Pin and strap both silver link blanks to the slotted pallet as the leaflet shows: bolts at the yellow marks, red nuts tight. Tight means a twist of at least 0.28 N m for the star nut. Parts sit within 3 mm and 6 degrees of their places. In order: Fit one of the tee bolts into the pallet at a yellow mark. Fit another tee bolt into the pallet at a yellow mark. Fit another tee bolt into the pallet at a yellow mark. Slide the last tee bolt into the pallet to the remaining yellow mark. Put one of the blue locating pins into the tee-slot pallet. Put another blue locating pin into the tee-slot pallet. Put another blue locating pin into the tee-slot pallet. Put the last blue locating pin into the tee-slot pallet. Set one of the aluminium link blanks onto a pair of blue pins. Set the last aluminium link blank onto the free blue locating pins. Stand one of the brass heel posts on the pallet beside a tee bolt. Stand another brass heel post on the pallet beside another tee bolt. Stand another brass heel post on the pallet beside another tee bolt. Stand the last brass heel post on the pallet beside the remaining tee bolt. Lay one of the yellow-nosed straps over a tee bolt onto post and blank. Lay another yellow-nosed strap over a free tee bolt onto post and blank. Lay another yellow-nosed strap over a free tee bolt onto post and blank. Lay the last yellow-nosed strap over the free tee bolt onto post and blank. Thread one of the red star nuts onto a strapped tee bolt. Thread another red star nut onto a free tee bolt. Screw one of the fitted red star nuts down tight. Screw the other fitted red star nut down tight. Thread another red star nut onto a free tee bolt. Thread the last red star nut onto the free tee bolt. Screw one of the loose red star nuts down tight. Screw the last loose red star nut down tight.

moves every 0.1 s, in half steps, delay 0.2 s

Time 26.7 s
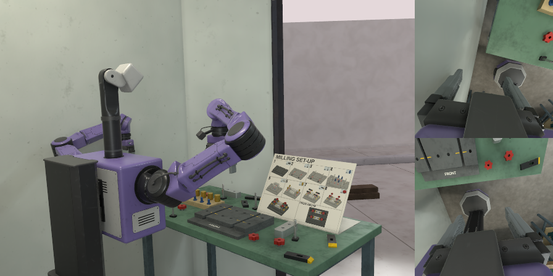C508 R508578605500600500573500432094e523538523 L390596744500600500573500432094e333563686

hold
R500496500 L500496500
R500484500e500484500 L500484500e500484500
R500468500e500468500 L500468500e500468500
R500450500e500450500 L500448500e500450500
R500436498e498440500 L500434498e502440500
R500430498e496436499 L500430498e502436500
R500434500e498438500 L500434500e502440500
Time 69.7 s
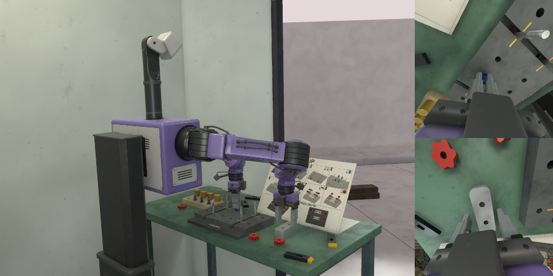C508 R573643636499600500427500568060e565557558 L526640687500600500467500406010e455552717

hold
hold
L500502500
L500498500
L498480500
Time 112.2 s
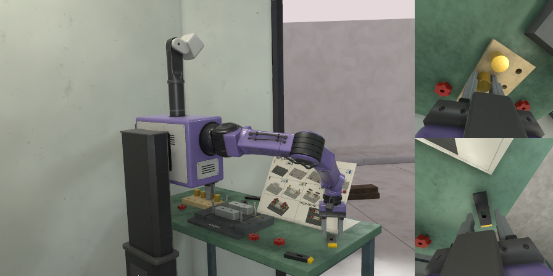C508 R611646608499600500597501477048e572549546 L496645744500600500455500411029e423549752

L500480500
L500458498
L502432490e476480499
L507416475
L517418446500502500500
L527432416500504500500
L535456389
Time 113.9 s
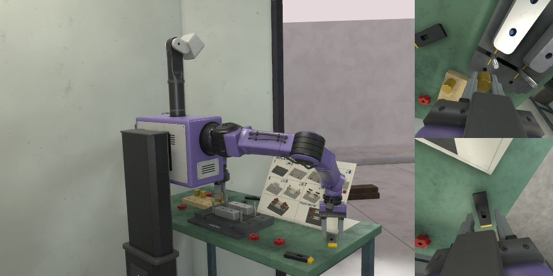C508 R611646607499600500597501477048e572549546 L508635706500600500451500413029e446546750

hold
hold
L500502500
L500506502
L498510502
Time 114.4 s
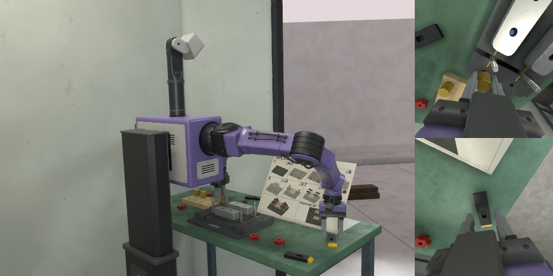C508 R611646608499600500597501477048e572549546 L508637706500600500451500413029e446546750

L498514502
L498516500
L500516500
L500512500
L500506500
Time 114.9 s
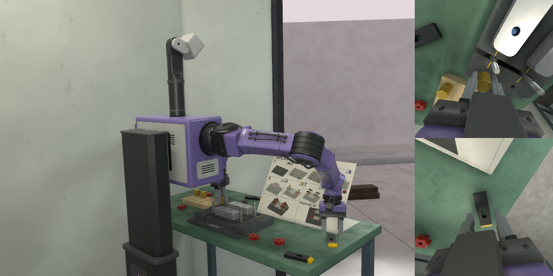C508 R611646608499600500597501477048e572549546 L508639706500600500451500413029e446547750

hold
hold
hold
L500506500e498512500
L500512500
L500512500
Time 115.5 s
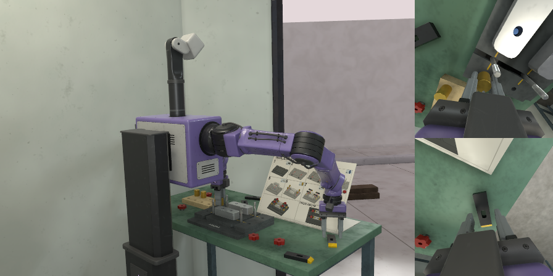C508 R611646608499600500597501477048e572549546 L508641706500600500451500413029e447548750

L500510500500500500517
hold
hold
hold
hold
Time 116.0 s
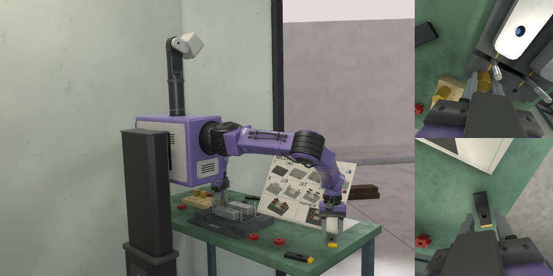C508 R611646607499600500597501477048e572548546 L508642706500600500451500413029e447550750

hold
L500498500
L498480500
L500460502
L499442506
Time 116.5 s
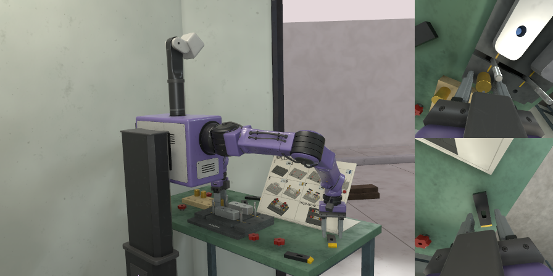C508 R611646608499600500597501477048e572549546 L508643706500600500451500413046e447550750

L499434516
L495442546e453474509
L492456582
L488476612
L487492624
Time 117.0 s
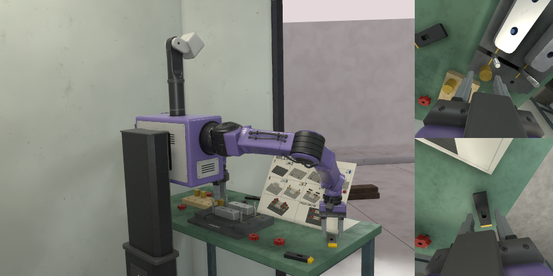C508 R611646607499600500597501477048e572549546 L508632710500600500451500413046e440544751

L487512614
L489524596
L493532566e479520502
L494532538
L497524516
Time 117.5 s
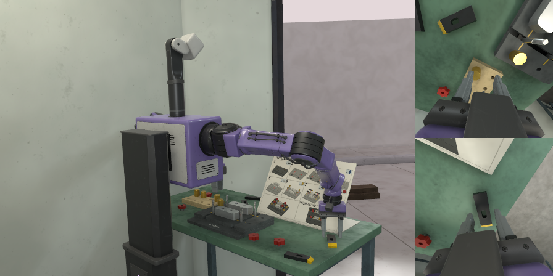C508 R611646608499600500597501477048e572549546 L505632732500600500451500413046e430544752

L499514504
hold
hold
hold
L500522500
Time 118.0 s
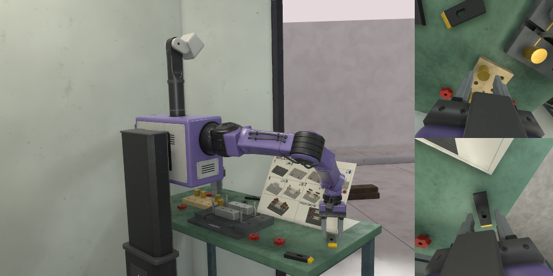C508 R611646608499600500597501477048e572549546 L505636735500600500451500413046e430546752

L500540500
L500552500
L500546500
L500530500
hold
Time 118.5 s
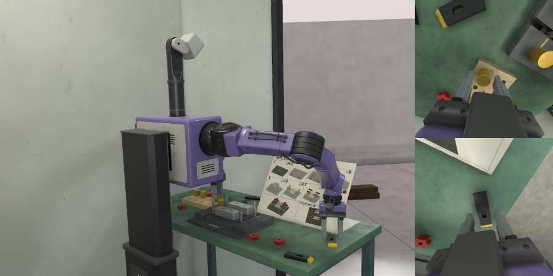C508 R611646608499600500597501477048e572549546 L505642735500600500451500413046e432549752

hold
hold
L500500500500500500460
L500500500500500500460
L500500500500500500460
L500500500500500500490
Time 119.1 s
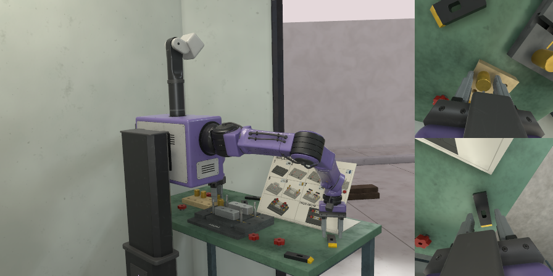C508 R611646608499600500597501477048e572549546 L505644735500600500451500413030e433550752

L500496500500500500490
L500480500500500500490
L498458498e484490501
L496438489e479480504
L491428472
L482438437
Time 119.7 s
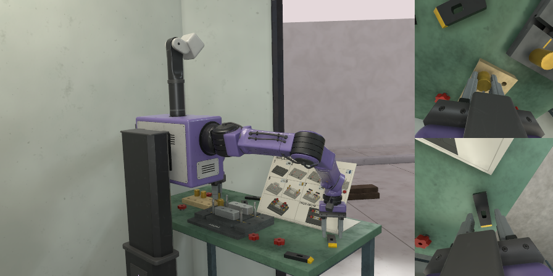C508 R611646608499600500597501477048e572549546 L505639735500600500451500413029e431548752

L472454405
L464476376e513488498
L460488365e525494499
L458496363e539498498
L458498365e554498495
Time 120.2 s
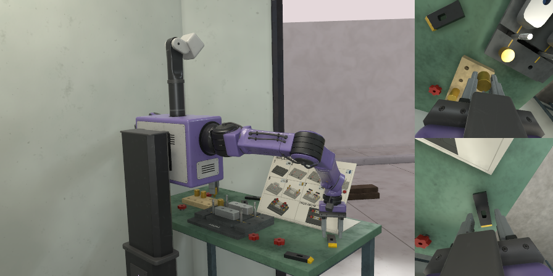C508 R611646607499600500597501477048e572549546 L500631717500600501451501413029e431544752

L462508376e560506494
L467516393e563516490
L476528426
L486530456
L494524480
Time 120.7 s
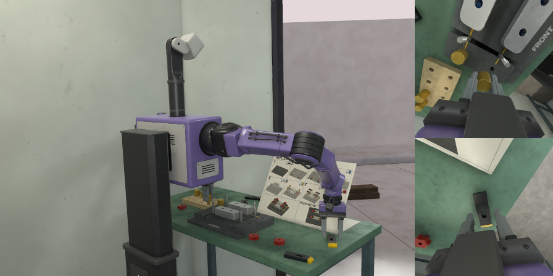C508 R611646607499600500597501477048e572549546 L493633693500600501451501413029e442545751

L499514494
hold
hold
hold
L498502500
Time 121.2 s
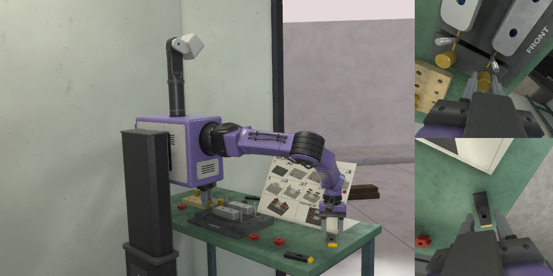C508 R611646608499600500597501477048e572549546 L492636690500600500451500413029e444547750

L496506501
L496512501
L498514502
L500516500
L500516498
hold
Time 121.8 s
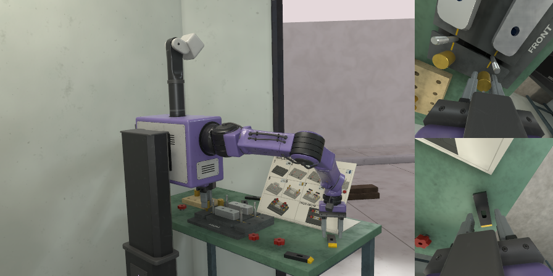C508 R611646608499600500597501477048e572549546 L492639691500600500451500413029e444549750

L500506500
hold
hold
hold
L500506500
L500512500
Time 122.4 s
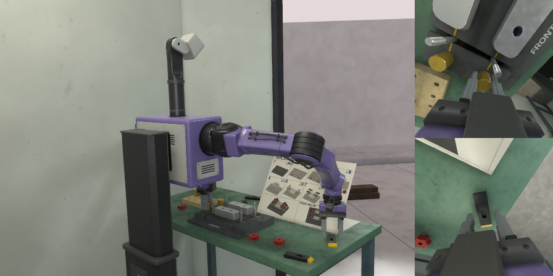C508 R611646608499600500597501477048e572549546 L492640690500600500451500413029e445550750

L498512500
L500510500500500500517
hold
hold
hold
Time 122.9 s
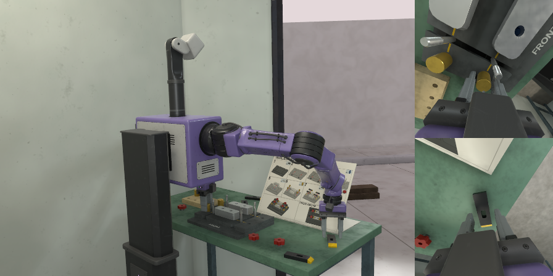C508 R611646607499600500597501477048e572549546 L492642690500600500451500413046e446551750

L498496500
L498478500
L498456502e487476503
L497436514e469464504
L494430531e447458510
L488442571e410464510
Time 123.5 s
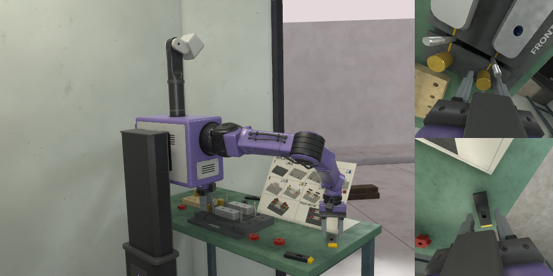C508 R611646608499600500597501477048e572549546 L492639691500600500451500413046e444548750

L481462606e378480508
L477482634e363496501
L473494643
L472500647
L472502647
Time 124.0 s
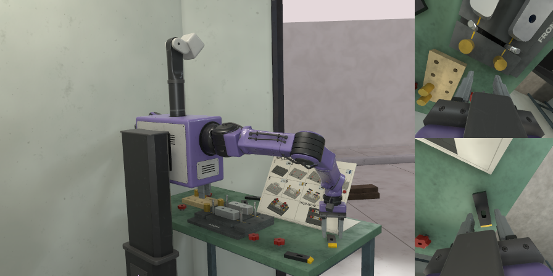C508 R611646608499600500597501477048e572549546 L489629708500600500451500413046e421543751

L474502648
L474502648
L472502647
L473504645e464512489
L475512636
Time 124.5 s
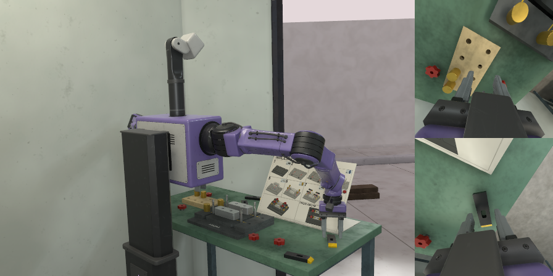C508 R611646607499600500597501477048e572549546 L483629737500600499451500413046e404544747

L478520618
L485530583
L492534551
L496528522
L498516508
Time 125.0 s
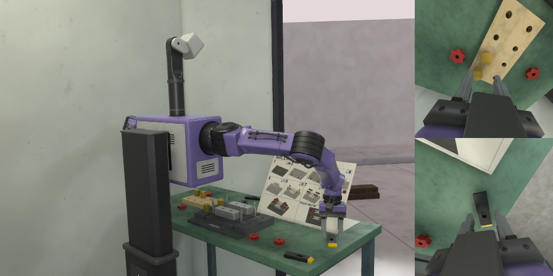C508 R611646608499600500597501477048e572549546 L478633761500600499451499413046e402546747

hold
L500502500
hold
hold
hold
hold
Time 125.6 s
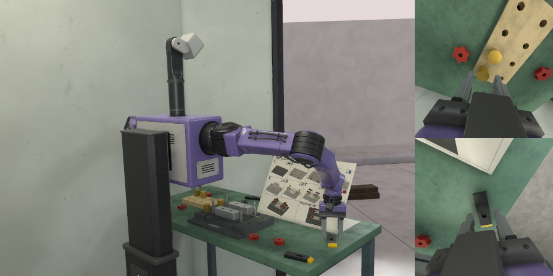C508 R611646608499600500597501477048e572549546 L478636763500600500451500413046e403546747

L500518502
L500538502
L499548504
L500544502
L500528500
hold
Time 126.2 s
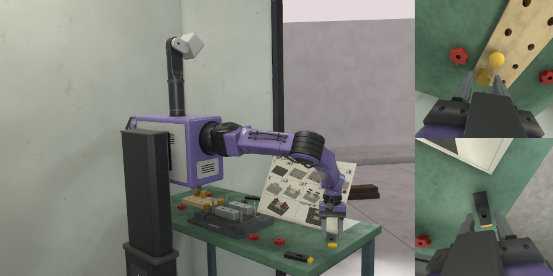C508 R611646608499600500597501477048e572549546 L478642764500600500451500413046e406548748

hold
L500500500
hold
L500500502500500500460
L500500500500500500460
L500500500500500500460
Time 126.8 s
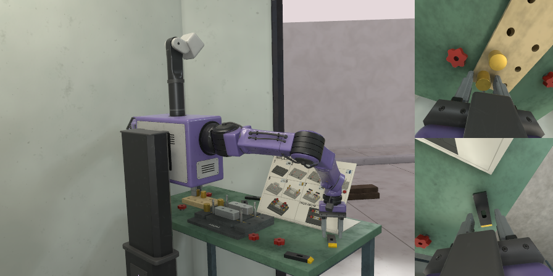C508 R611646608499600500597501477048e572549546 L478644763500600500451500413046e406548748

hold
L500488500
L500468500
L505440495
L512414482
L526402460
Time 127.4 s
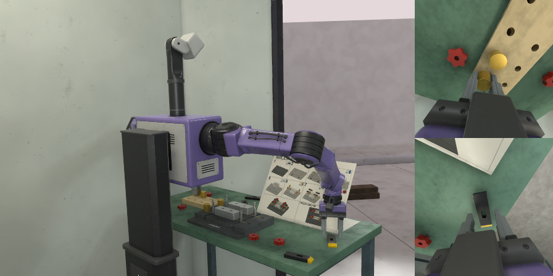C508 R611646608499600500597501477048e572549546 L478642764500600500451500413029e405547748

L544404435e510478502
L560420414e531482510
L572436398e558478516
L580452390e576474519
L580466386
